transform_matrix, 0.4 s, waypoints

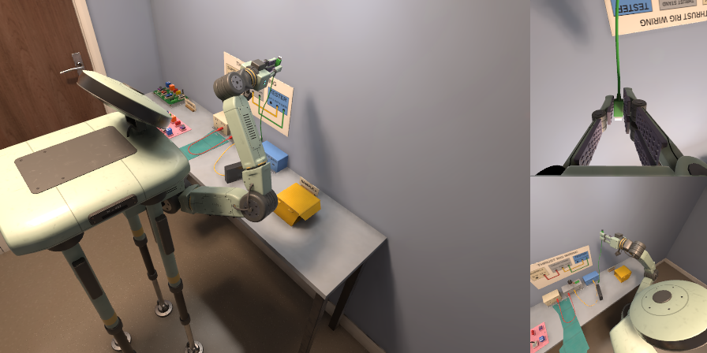R 639 -63 557, 97 23 -10, -20 95 22, 15. Base. Camera -142 -830 1044, 53 52 -67, 74 -67 5
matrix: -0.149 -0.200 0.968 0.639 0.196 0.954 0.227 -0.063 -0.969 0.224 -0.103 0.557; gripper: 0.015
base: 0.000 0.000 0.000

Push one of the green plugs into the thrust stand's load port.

matrix: -0.149 -0.200 0.969 0.639 0.196 0.954 0.227 -0.063 -0.969 0.224 -0.103 0.557; gripper: 0.000
